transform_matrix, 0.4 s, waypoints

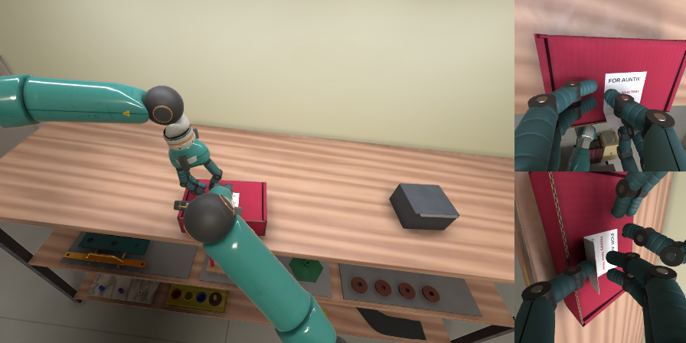R 536 141 101, 58 34 -74, 66 34 67, 14, tips 0 -17 146, 12 15 146, -12 15 146. L 557 209 106, 13 -22 -97, 46 -85 25, 7, tips 0 13 146, 12 -11 147, -12 -11 147. Base. Camera 245 -90 578, 64 32 -70, 50 -86 6
right matrix: -0.480 0.660 0.578 0.536 0.877 0.341 0.339 0.141 0.027 0.670 -0.742 0.101; gripper: 0.014; thumb: 0.000 -0.017 0.146; index: 0.012 0.015 0.146; middle: -0.012 0.015 0.146
left matrix: 0.878 0.461 0.128 0.557 0.479 -0.850 -0.220 0.209 0.007 0.254 -0.967 0.106; gripper: 0.007; thumb: 0.000 0.013 0.146; index: 0.012 -0.011 0.147; middle: -0.012 -0.011 0.147
base: 0.000 0.000 0.000

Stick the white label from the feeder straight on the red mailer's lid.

right matrix: -0.486 0.705 0.516 0.532 0.874 0.394 0.285 0.138 -0.002 0.589 -0.808 0.100; thumb: 0.000 -0.017 0.145; index: 0.012 0.014 0.146; middle: -0.012 0.015 0.147
left matrix: 0.873 0.458 0.168 0.537 0.488 -0.819 -0.301 0.224 -0.001 0.345 -0.939 0.087; thumb: 0.000 0.013 0.145; index: 0.012 -0.012 0.146
